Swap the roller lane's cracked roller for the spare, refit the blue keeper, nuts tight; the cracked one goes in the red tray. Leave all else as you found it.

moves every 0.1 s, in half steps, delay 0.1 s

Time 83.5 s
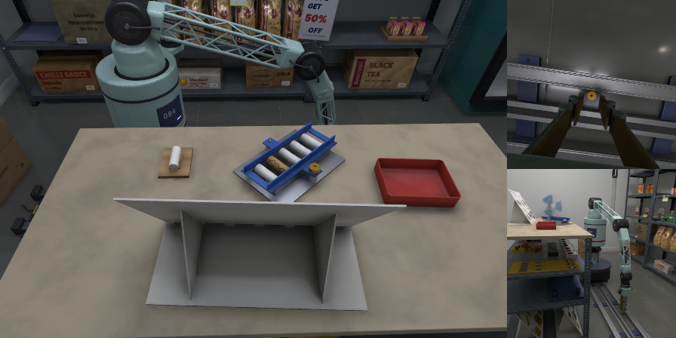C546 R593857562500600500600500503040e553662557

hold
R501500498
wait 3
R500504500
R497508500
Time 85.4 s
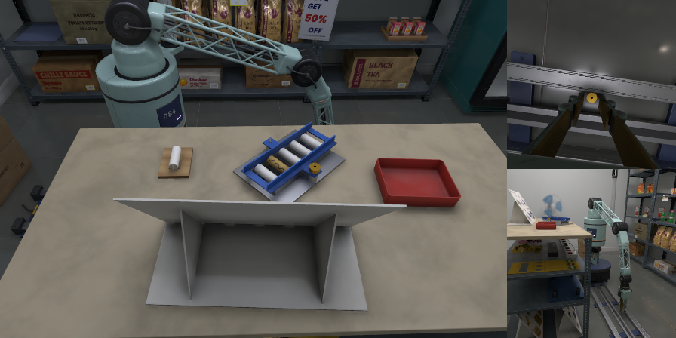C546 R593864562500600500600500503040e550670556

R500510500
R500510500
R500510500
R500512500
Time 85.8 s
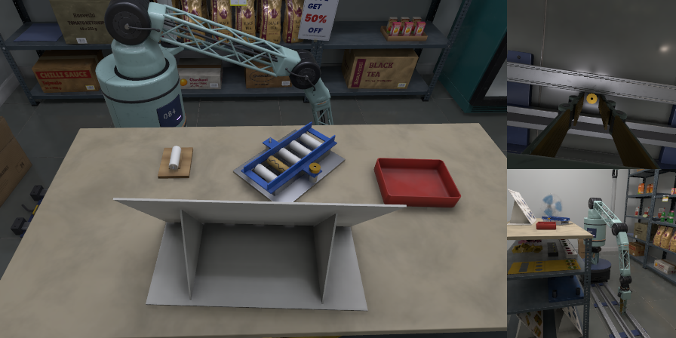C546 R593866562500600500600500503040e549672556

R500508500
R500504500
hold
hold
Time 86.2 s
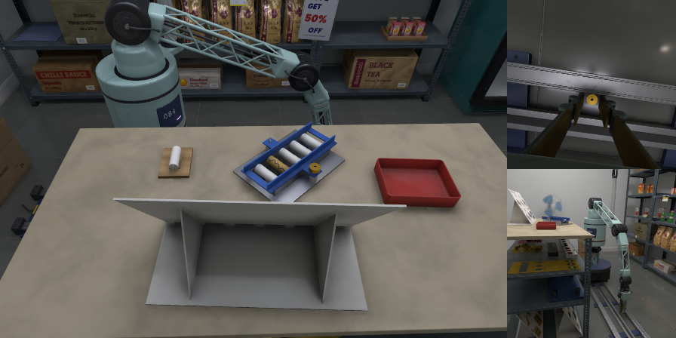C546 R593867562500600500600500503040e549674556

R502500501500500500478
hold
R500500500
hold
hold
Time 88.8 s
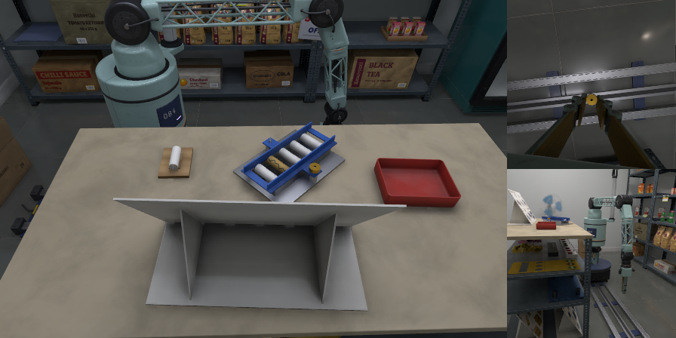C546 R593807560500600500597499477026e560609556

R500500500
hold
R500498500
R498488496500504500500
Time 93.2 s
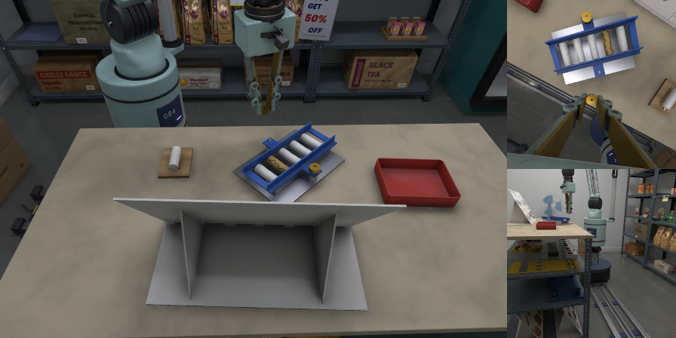C546 R503634438502600502405503470026e442463491

R407518411498540506500
R424530425496530505500
R441544442495518506500
R464560465
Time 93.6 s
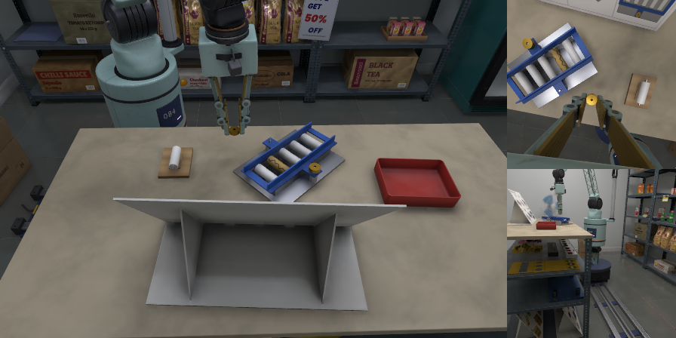C546 R485639420502600502400502495026e438466480

R483570483
R497558495
R501538498
R500518500
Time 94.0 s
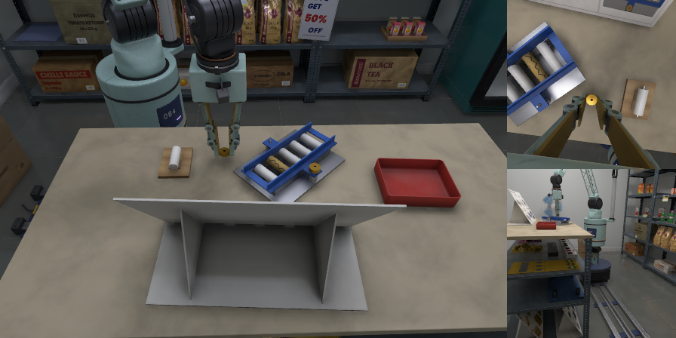C546 R482651417499600501400499497026e444471472

hold
hold
hold
hold
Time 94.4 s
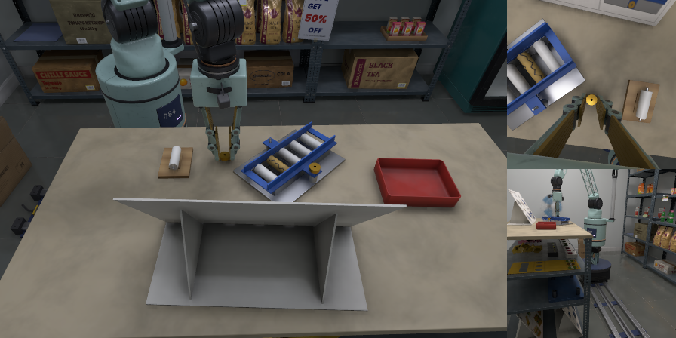C546 R482653417500600500400500497026e444471471

R500504500
R500508500
R500510500
R499508502
R500506500
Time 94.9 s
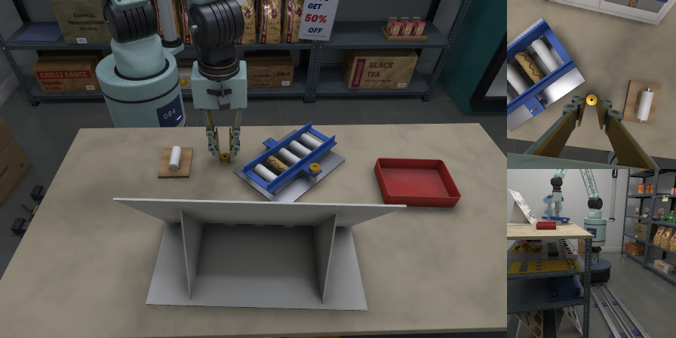C546 R482655417499600500400499497026e445472470

R500506500
R500506500
R500500500
hold
hold
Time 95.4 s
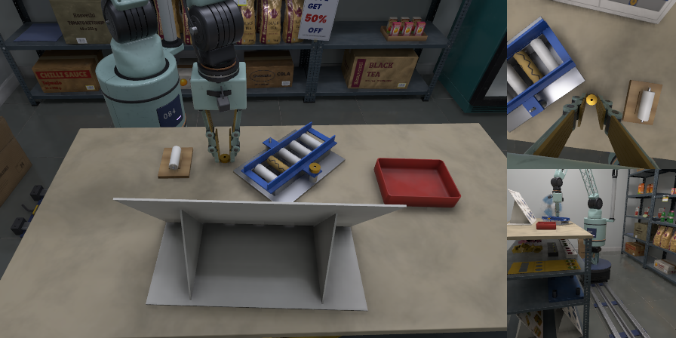C546 R482655417500600500400500497026e445472470

hold
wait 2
R500500500500500500510
R500500500500500500508
hold
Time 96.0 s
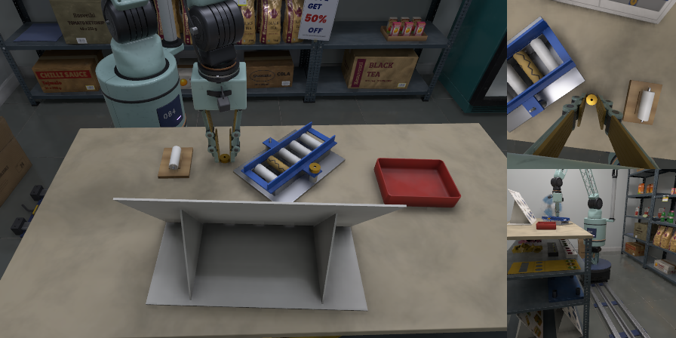C546 R482655417499600500400499497037e445472470

hold
hold
hold
R500488500
R502474501
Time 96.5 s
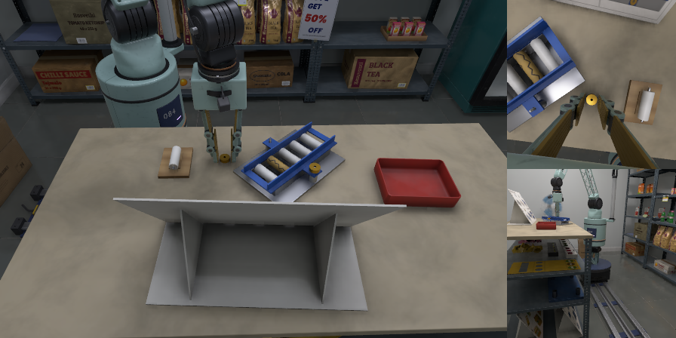C546 R482654417499600500400499497034e444471471

R506448500
R511430496500504500500
R525426492500518500500
R541438485500534500500
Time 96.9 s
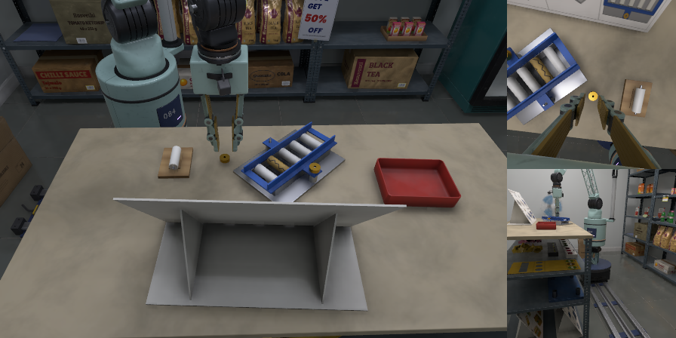C546 R484641416500600499400500502034e440466479

R555462478502552501500
R562480476503564500500
R569496474501568498500
R568500476498568499500
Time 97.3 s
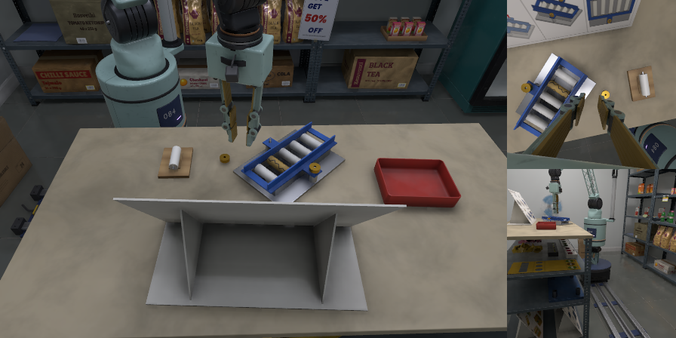C546 R497635412499600500411499545034e445468478

R568502476498568499500
R568500476500568497500
R568502476500568497500
R568502476500568497500
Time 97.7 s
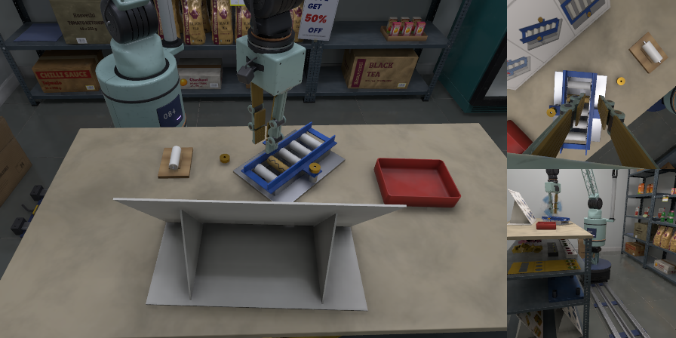C546 R511635406499600500444499583034e454473473

R568502476497568497500
R566500477497568497500
R568500479497568497500
R566502475498568496500
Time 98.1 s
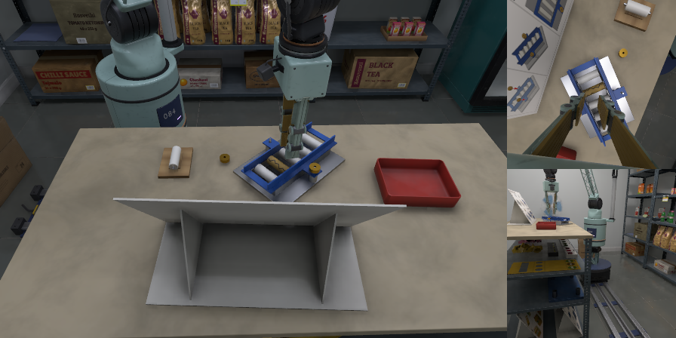C546 R526635401498600500493500600034e462479469

R565506476500558497500
R559510479500546497500
R540518487497526497500
R518520494
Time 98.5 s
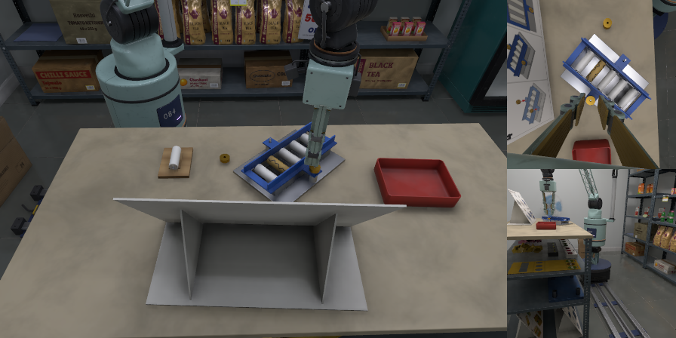C546 R538637397498600501527500596034e470485465

R507512498498500496500
hold
hold
hold
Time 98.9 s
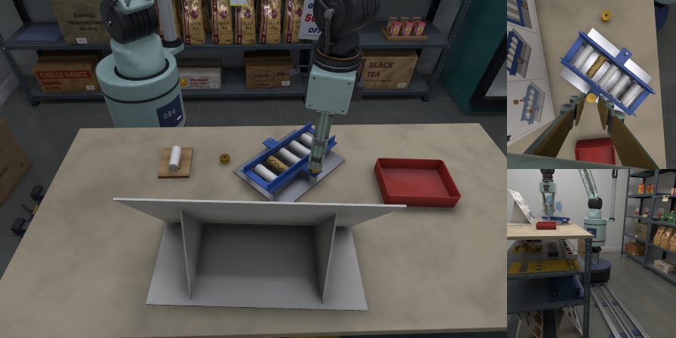C546 R539639397500600500528500596034e471486465

R498512499
R497524500
R499532502
R499528502
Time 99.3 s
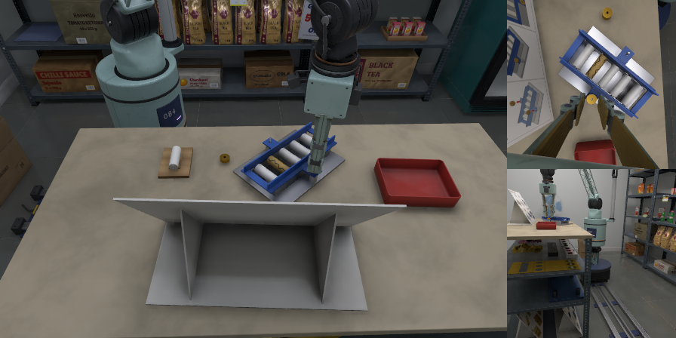C546 R538643397500600500527500596034e472487463

R500518500
hold
hold
R500498500500500500485
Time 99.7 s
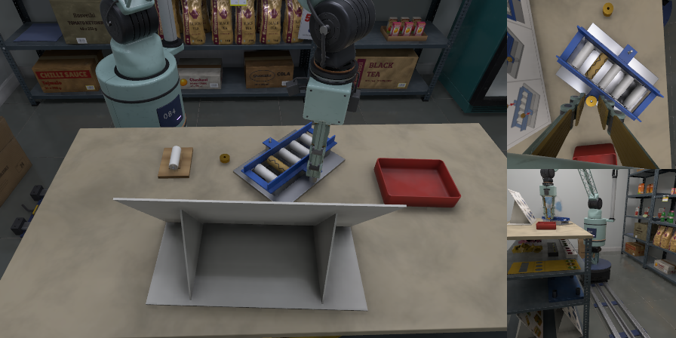C546 R539645397500600500527500596034e472488463

R500500500
hold
hold
hold
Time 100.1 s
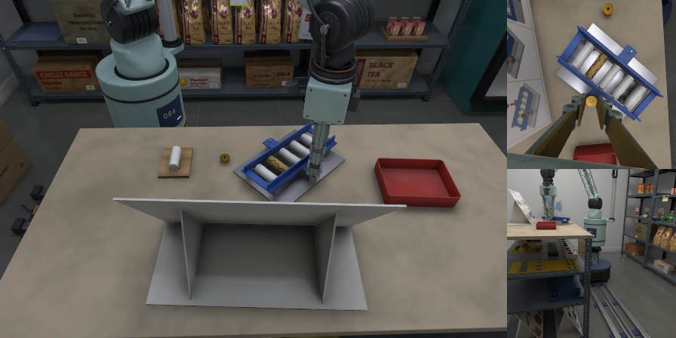C546 R539645397500600500527500596027e472488463

hold
R500500500500466500490
R500500500500432500500
R500500500500418500500
R500500500500418500500
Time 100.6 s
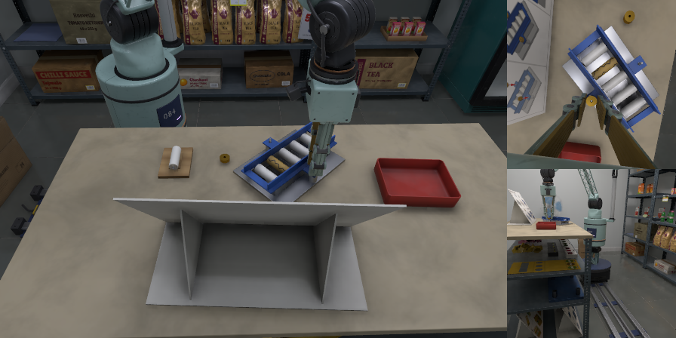C546 R539645397500600500487500599027e472488463

R500500500500420500500
R500500500500420500500
R500500500500420500500
R500500500500418500500
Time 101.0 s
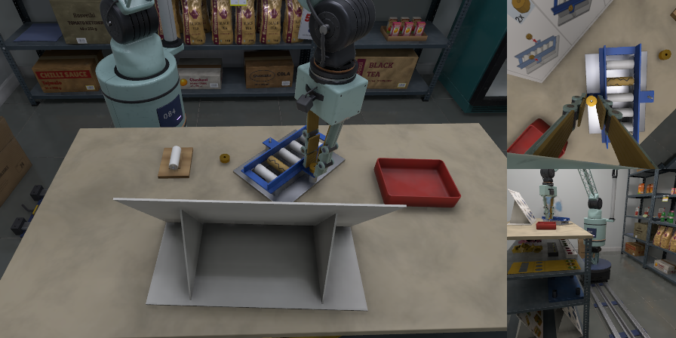C546 R539645397500600500433500574027e472488463

R500500500500418500500
R500502500500418500500
R500502500499420502500
R500502500499420502500
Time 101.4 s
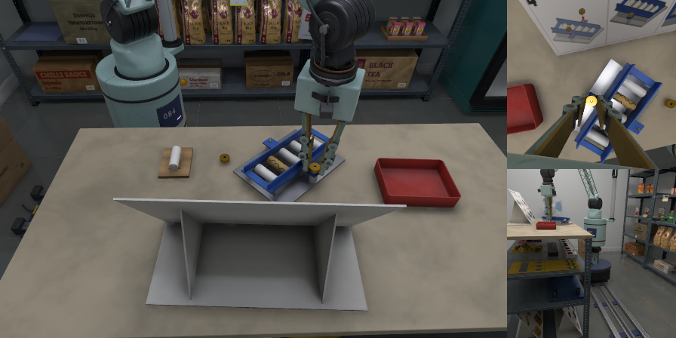C546 R539645397500600500402500522027e472488463

R500502500500418500500
R500502500502418501500
R500502500502420501500
R500502500500420500500
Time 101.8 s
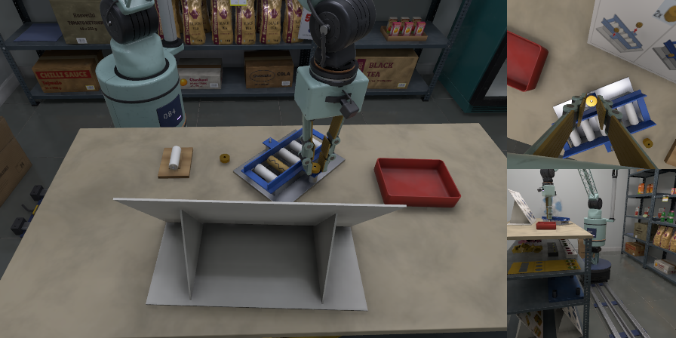C546 R539645397500600500408500461027e472488463

R500502500500418500500
R500502500500418500500
R500502500500420500500
R500502500500420500500
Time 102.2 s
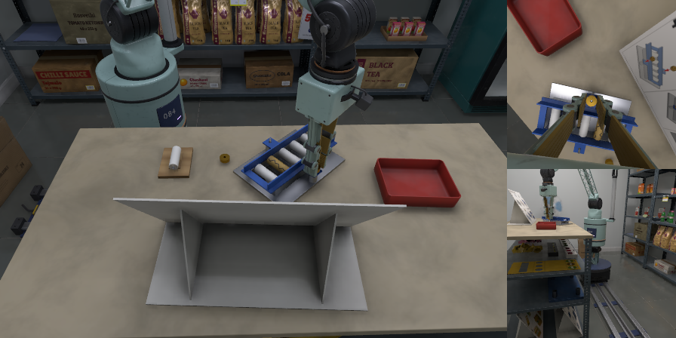C546 R539645397500600500447500415027e472488463

R500502500500418500500
R500502500500418500500
R500502500500420500500
R500502500500420500500
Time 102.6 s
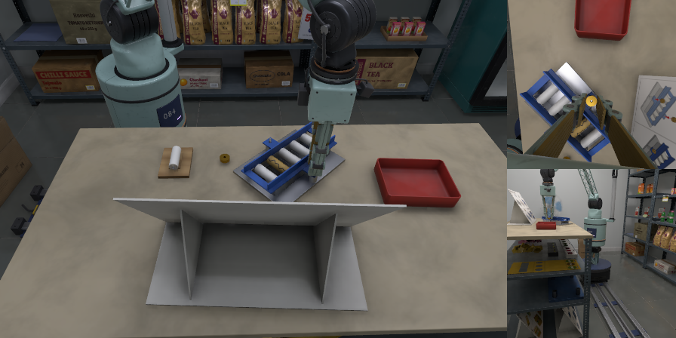C546 R539645397500600500505500400027e472488463

R500502500500418500500
R500502500500418500500
R500502500500420500500
R500502500500420500500
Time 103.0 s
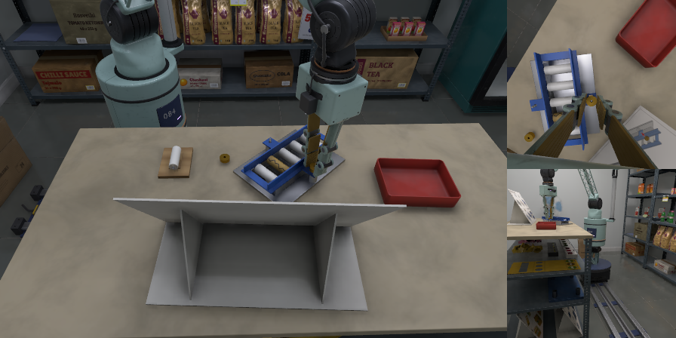C546 R539645397500600500562500422027e472488463

R500502500500418500500
R500502500500418500500
R500502500500420500500
R500502500500420500500
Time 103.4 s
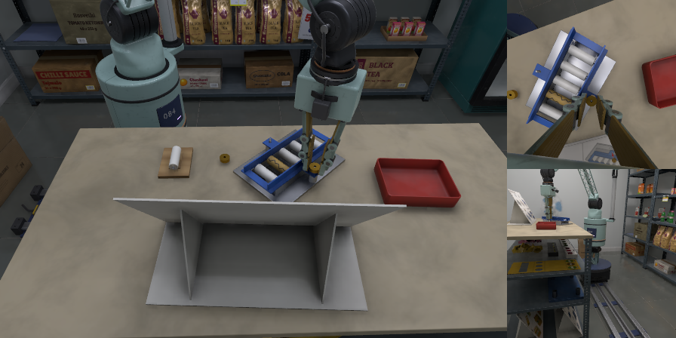C546 R539645397500600500596500472027e472488463

R500502500500418500500
R500502500500418500500
R500502500500420500500
R500502500500420500500
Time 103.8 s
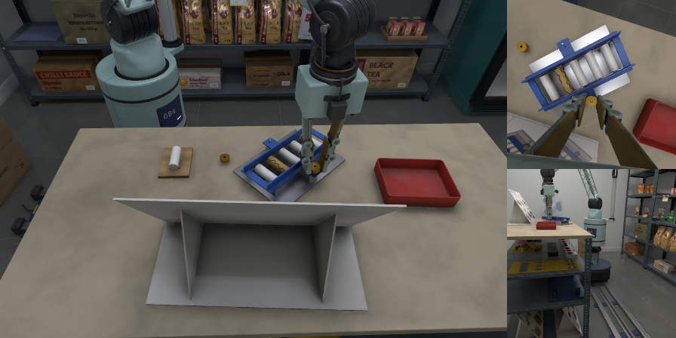C546 R539645397500600500595500532027e472488463

R500502500500440500500
R500502500500472500500
hold
hold
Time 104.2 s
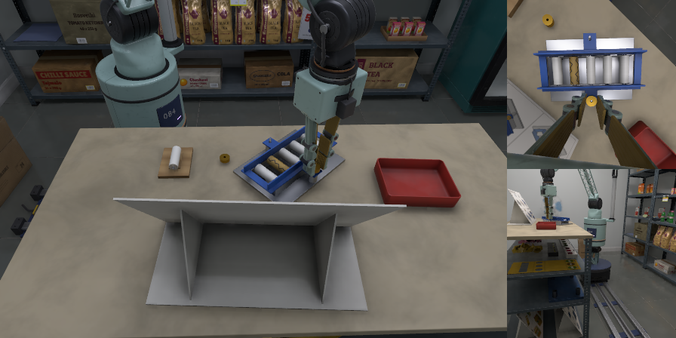C546 R539645397500600500582500557027e472488463

R500502500500508500510
R500500500500518500506
R500500500500544500500
R500500500500570500500
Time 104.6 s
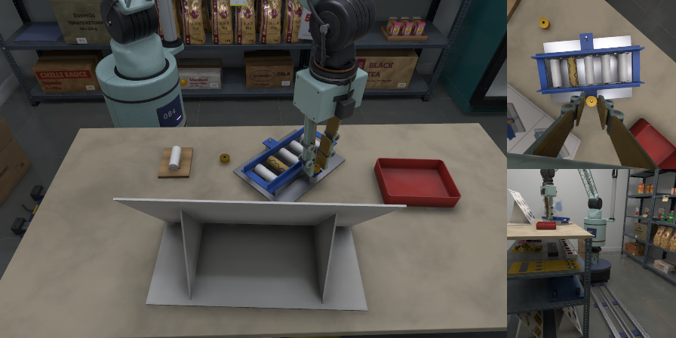C546 R539645397500600500590500543033e472488463

R500500500500582500500
R500500500500582500500
R500500500500582500500
R500500500500582500500
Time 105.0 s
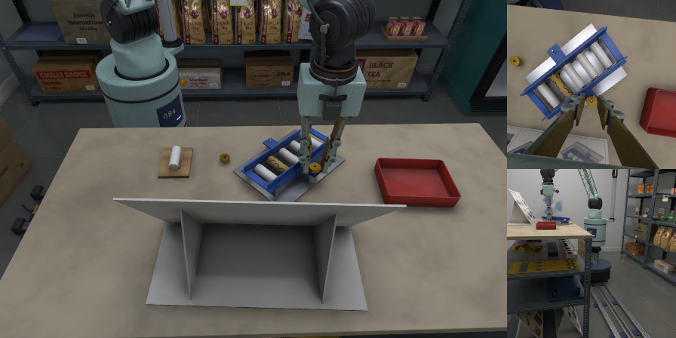C546 R539645397500600500599500483033e472488463

R500500500500582500500
R500500500500582500500
R500500500500582500500
R500500500500582500500
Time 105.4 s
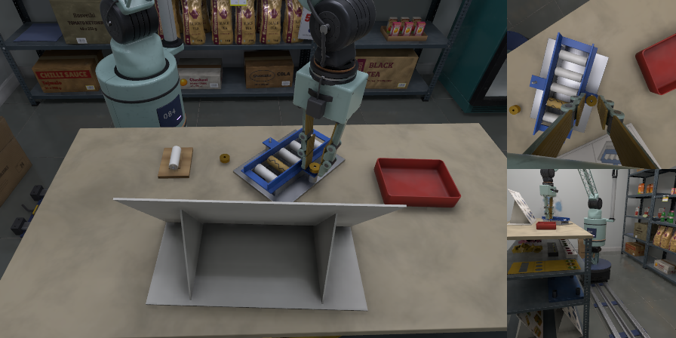C546 R538645397500600500570500429033e472488463

R500500500500582500500
R500500500500582500500
R500500500500582500500
R500500500500580500500
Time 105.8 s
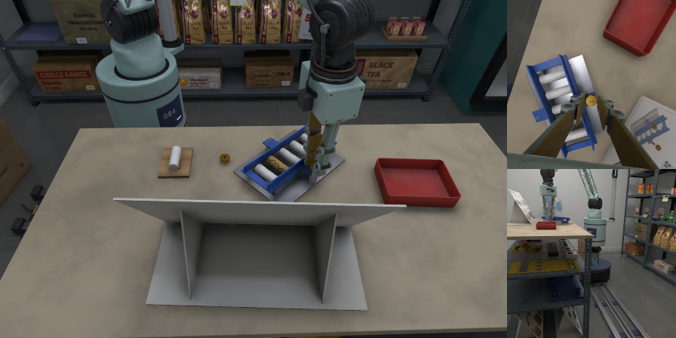C546 R538645397500600500516500401033e472488463

R500500500500580500500
R500500500500582500500
R500500500500582500500
R500500500500582500500
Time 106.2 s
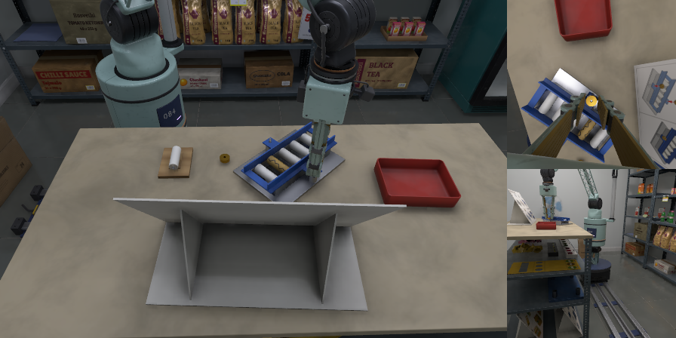C546 R538645397500600500456500410033e472488463

R500500500500582500500
R500500500500582500500
R500500500500582500500
R500500500500582500500
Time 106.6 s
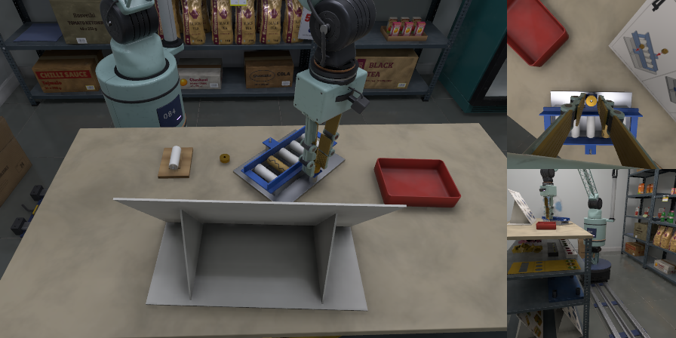C546 R538645397500600500412500453033e472488463

R500500500500582500500
R500500500500580500500
R500500500500580500500
R500500500500582500500
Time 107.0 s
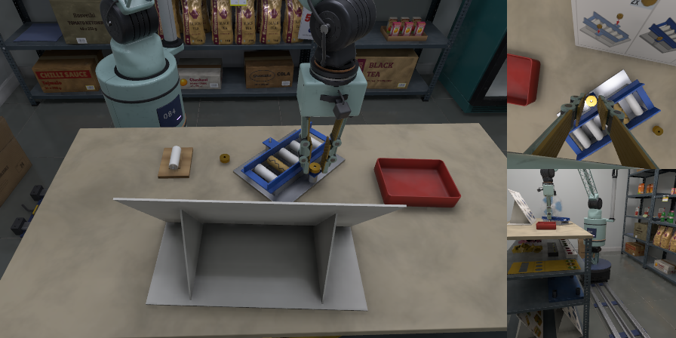C546 R538645397500600500401500513033e472488463

R500502500500582500500
R500502500500582500500
R500500500500582500500
R502498501500582500500
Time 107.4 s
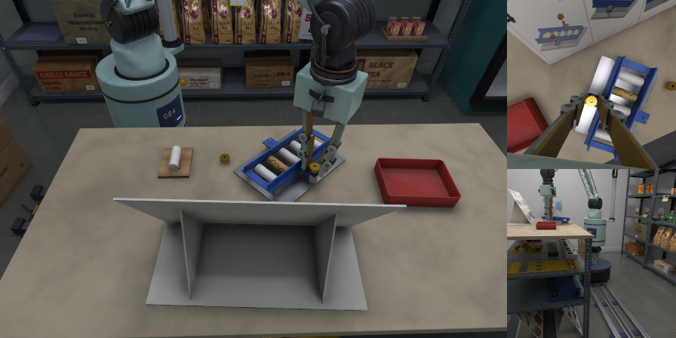C546 R538645397500600500427500568033e472488463

R502500501498582499500
R500500500498582499500
R500500500500582500500
R500500500500580500500
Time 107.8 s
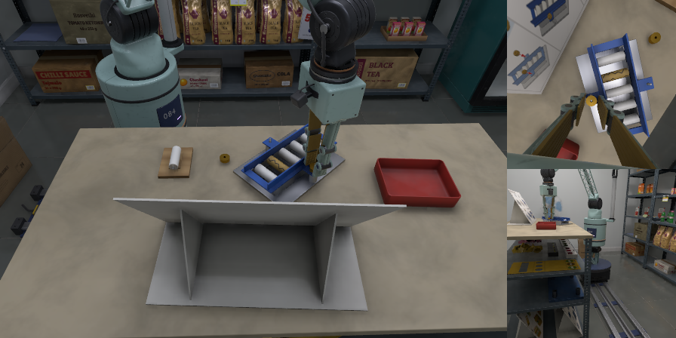C546 R539645397500600500480500598033e472488463

R500500500500580500500
R500500500500582500500
R500500500500582500500
R500500500500572500500
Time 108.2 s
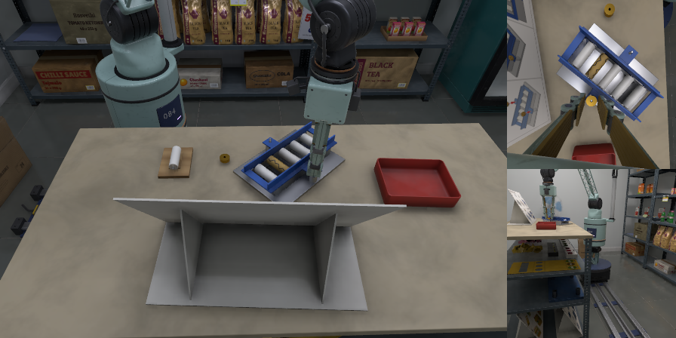C546 R539645397500600500540500592033e472488463

R500500500500540500500
R500500500500512500500
hold
hold
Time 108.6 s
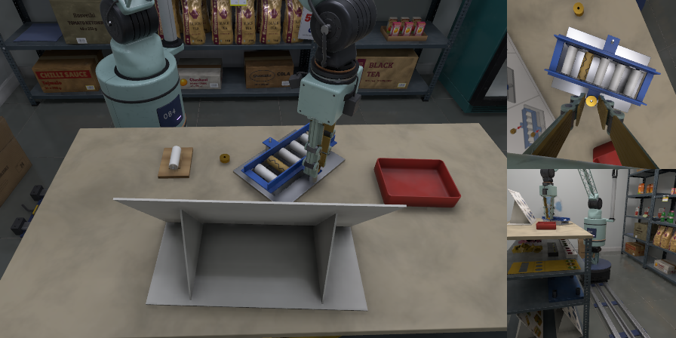C546 R539645397500600500557500582033e472488463

hold
R500502500500494500488
R500500500500484500500
R500500500500456500500
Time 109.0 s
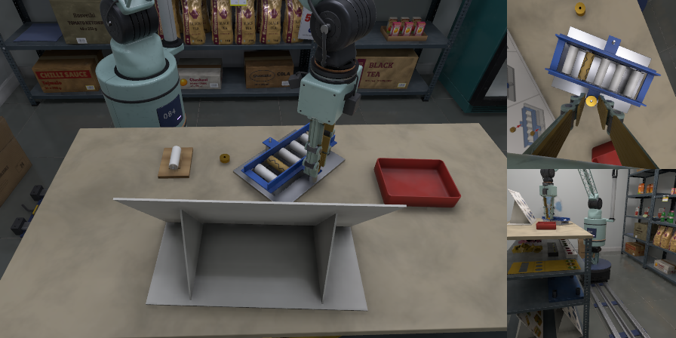C546 R539645397500600500552500586028e472488463

R500500500500432500500
R500500500500420500500
R500500500500418500493
R500500500500416500504
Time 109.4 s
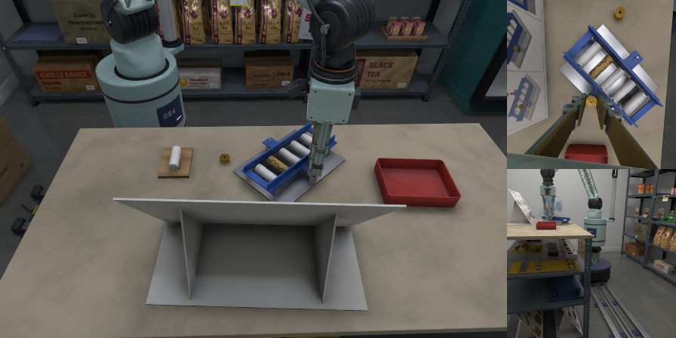C546 R539645397500600500499500600027e472488463

R500500500500418500500
R500500500500418500500
R500500500500418500500
R500500500500418500500
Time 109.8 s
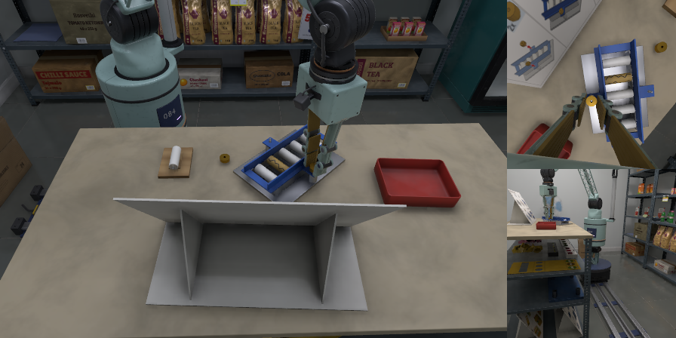C546 R539645397500600500440500580027e472488463

R500500500500418500500
R500500500500418500500
R500500500500418500500
R500500500500418500500
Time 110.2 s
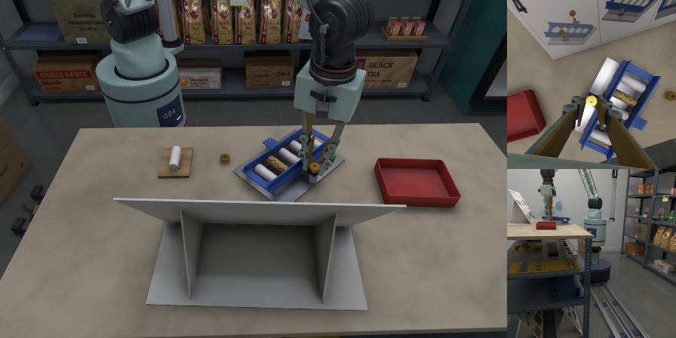C546 R539645397500600500405500531027e472488463

R500500500499418502500
R500500500499418502500
R500500500500418500500
R500500500502418501500
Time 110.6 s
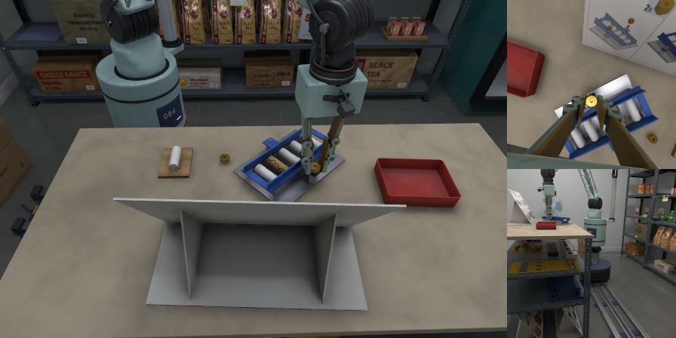C546 R539645397500600500405500469027e472488463

R500500500502418501500
R500500500500418500500
R500500500498418499500
R500500500498418499500
